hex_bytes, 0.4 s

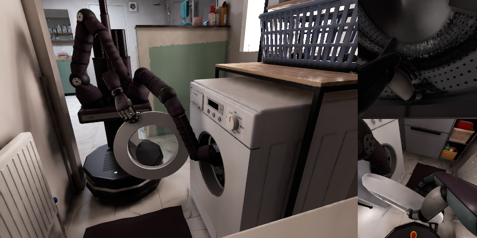R -246 363 980, 39 88 27, 24 19 -95, 44, tips 16 12 140, 22 71 140, 5 71 141, -12 71 136, -28 68 121. L 263 726 880, 13 99 -3, -84 10 -53, 35, tips 15 -17 140, 21 -67 141, 4 -67 141, -13 -68 136, -28 -70 120. Camera 1051, -1 36 93, 100 2 0

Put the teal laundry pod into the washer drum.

7F97FC8088018007FE66A7F679F7FC7F385D8017F986D7F77F387C8017FF8A67F8941A6B5857DC7B4972B0D800800800800800800800800800800800800800800800
